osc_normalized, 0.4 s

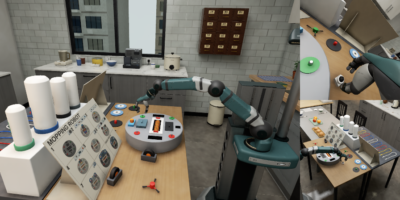R -67 -731 926, 0 0 -100, -19 -98 0, 42, tips 15 19 124, 24 75 126, 6 76 125. Base. Camera 1104 -439 1495, -91 -18 -37, -21 98 2

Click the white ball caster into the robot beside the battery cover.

[0.009, -0.004, -0.140, 0.000, 0.000, 0.000, 0.17, 0.001, 0.016, 0.000, 0.002, -0.015, 0.002, 0.000, -0.016, 0.000, 0.000, 0.000, 0.000]
